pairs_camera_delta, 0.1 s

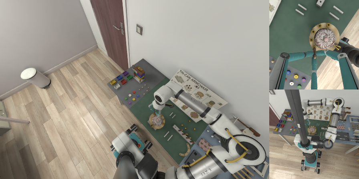R 169 175 782, 5 50 86, -73 61 -31, 7, tips 0 -8 199, 9 6 199, -10 6 199. Base. Camera 1773, 0 -45 -89

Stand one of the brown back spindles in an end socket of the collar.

position x=+1 y=+1 z=+3 rotation rx=-0.5 ry=-0.1 rz=+0.1 grip=-7 thumb thumb_x=+0 thumb_y=+5 thumb_z=-2 index index_x=-9 index_y=-4 index_z=-3 middle middle_x=+8 middle_y=-3 middle_z=-3 | base forward=+0 left=+0 turn_left=+0.0
